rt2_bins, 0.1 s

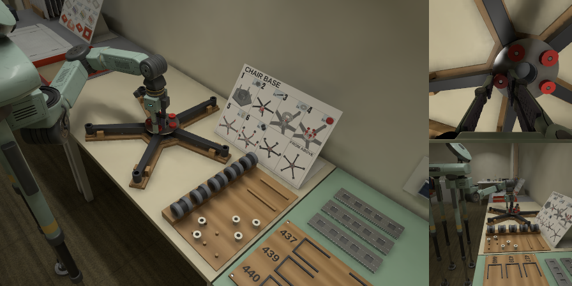R 575 -88 80, 0 0 -100, 90 44 0, 26. Base. Camera 40 -884 828, 55 51 -66, 71 -70 6

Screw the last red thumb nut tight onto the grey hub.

0 128 128 128 128 128 169 168 128 128 128
